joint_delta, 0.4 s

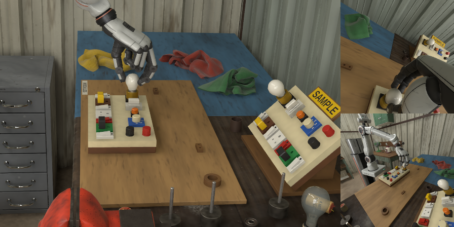R joints -5 -1 113 -44 46 42, 615 -7 130, 0 1 -100, 87 -49 0, 37, tips 21 36 176, 34 94 178, 9 94 178, -14 60 80, -31 59 72. Torso joints 329. Base. Camera 56 -1556 755, 37 83 -41, 92 -38 6

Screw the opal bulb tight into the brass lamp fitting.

R426603380313829801485t502512497i499493498m500493498r500500500l501500500 B500500500
